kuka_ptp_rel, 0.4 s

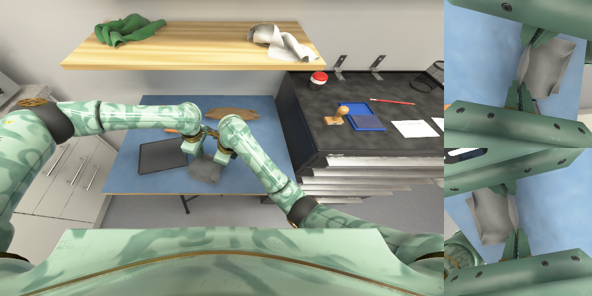R joints 26 -1 -41 102 69 -136 28, 398 5 861, 9 18 -98, 94 -33 3, 4. L joints 79 28 -101 100 97 -83 -11, 428 87 859, 0 -8 -100, -94 35 -3, 5. Torso joints 361. Base. Head 0 58. Camera 127 0 1382, 53 0 -85, 0 -100 0

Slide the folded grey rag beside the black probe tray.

R: PTP_REL {A1 -0.99, A2 0.33, A3 -3.80, A4 9.81, A5 -1.79, A6 -7.82, A7 3.89}
R: GRIP(6.8)
L: PTP_REL {A1 2.65, A2 4.97, A3 -0.44, A4 14.51, A5 -10.37, A6 -0.84, A7 15.24}
L: GRIP(0.0)
